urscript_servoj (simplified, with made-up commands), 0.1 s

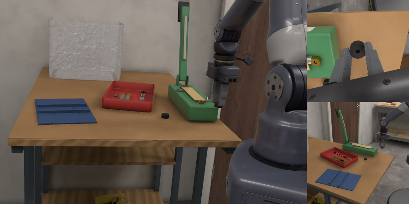R joints 54 26 106 0 47 -98, 274 -291 92, 0 0 -100, -71 70 0, 24. Torso joints 471. Base. Camera 93 932 402, 30 -92 -26, -94 -33 8
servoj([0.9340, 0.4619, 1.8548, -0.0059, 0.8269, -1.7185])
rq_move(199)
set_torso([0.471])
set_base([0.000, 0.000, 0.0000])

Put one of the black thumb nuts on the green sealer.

servoj([0.9502, 0.5106, 1.7142, -0.0062, 0.9167, -2.1886])
rq_move(252)
